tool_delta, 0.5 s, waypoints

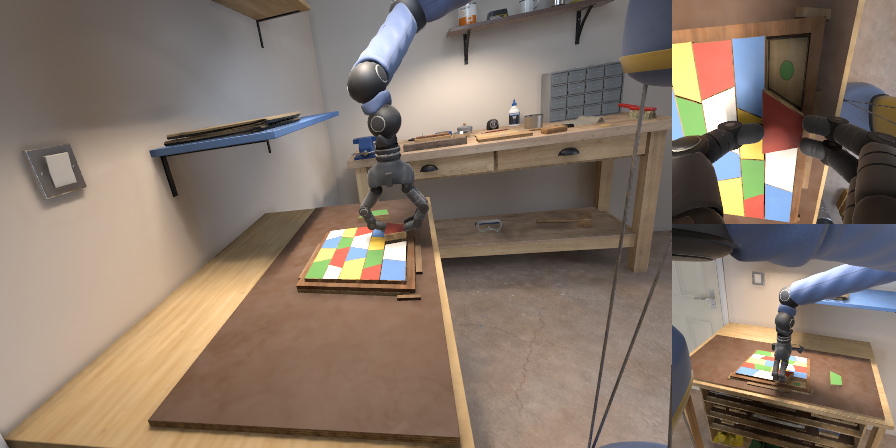R 101 325 840, 0 100 0, 98 0 -20, 43, tips 0 -35 159, 15 30 160, -15 30 160. Base. Camera 388, -5 32 94, 99 16 0

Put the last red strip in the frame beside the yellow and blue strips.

R497501513500500500485t500506498i500495498m500495498 B500500500
